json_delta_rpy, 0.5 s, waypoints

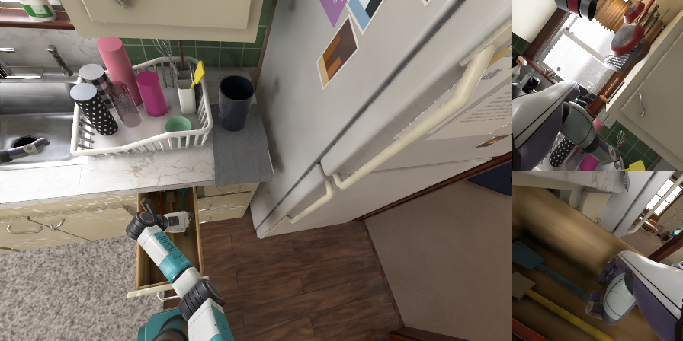R 484 -102 65, 16 -2 -99, 3 -100 3, 6, tips 17 30 104, 18 65 105, 6 37 87, -9 31 78, -18 32 70. L 556 125 649, 70 -71 -7, -70 -67 -25, 93, tips 15 10 122, 21 -103 119, 4 -105 123, -13 -106 119, -28 -101 98. Camera 226 -192 1064, 40 -24 -89, -19 -97 18

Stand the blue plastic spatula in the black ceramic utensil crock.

{"right": {"position": {"x": 4.3, "y": -5.9, "z": -28.1}, "rotation": {"roll": 0.4, "pitch": 1.3, "yaw": -1.6}, "thumb": {"thumb_x": 0.9, "thumb_y": -0.9, "thumb_z": 0.1}, "index": {"index_x": 0.0, "index_y": 0.7, "index_z": 0.2}, "middle": {"middle_x": 0.0, "middle_y": -0.1, "middle_z": -0.2}, "ring": {"ring_x": -0.1, "ring_y": -0.3, "ring_z": -1.0}, "little": {"little_x": 0.5, "little_y": 0.3, "little_z": 0.5}}, "left": {"position": {"x": -0.2, "y": -0.1, "z": 0.0}, "rotation": {"roll": 0.0, "pitch": -0.1, "yaw": 0.0}}}
